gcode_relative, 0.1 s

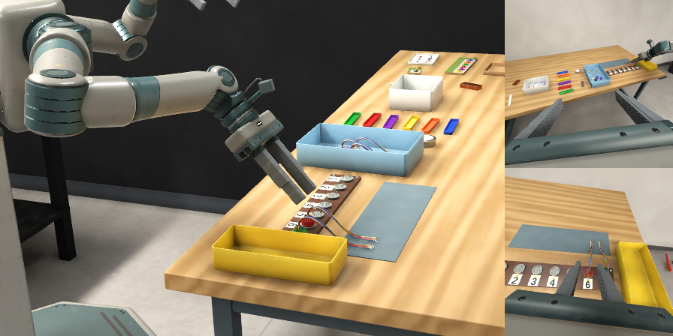R 345 -724 879, 37 -57 -73, -84 -54 0, 40. L 563 -4 1121, 27 -80 -54, -92 -38 11, 128. Camera -455 -1968 1492, 46 82 -35, 86 -50 -5

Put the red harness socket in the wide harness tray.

T1 G91 G1 X1.6 Y-2.3 Z-9.1
T2 G91 G1 X0.7 Y-0.6 Z-0.3
